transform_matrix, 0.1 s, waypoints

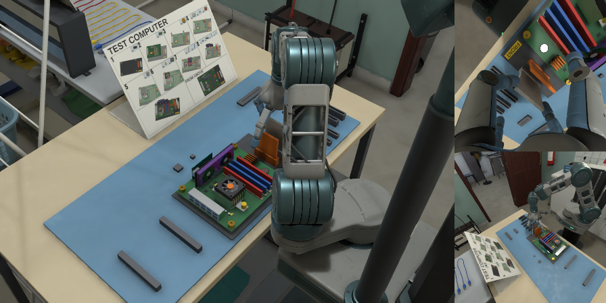R 400 -134 129, 1 1 -100, 100 1 1, 63, tips 0 -40 156, 98 0 156, 0 41 157, -97 0 156. Base. Camera -167 724 1070, 46 -52 -72, -75 -66 1
matrix: -0.009 1.000 0.010 0.400 1.000 0.009 0.006 -0.134 0.006 0.010 -1.000 0.129; gripper: 0.063; thumb: 0.000 -0.040 0.156; index: 0.098 0.000 0.156; middle: 0.000 0.041 0.157; ring: -0.097 0.000 0.156
base: 0.000 0.000 0.000

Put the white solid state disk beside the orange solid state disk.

matrix: -0.009 1.000 0.000 0.400 1.000 0.009 -0.002 -0.134 -0.002 0.000 -1.000 0.127; gripper: 0.048; thumb: 0.000 -0.011 0.144; middle: 0.000 -0.004 0.133
base: 0.000 0.000 0.001
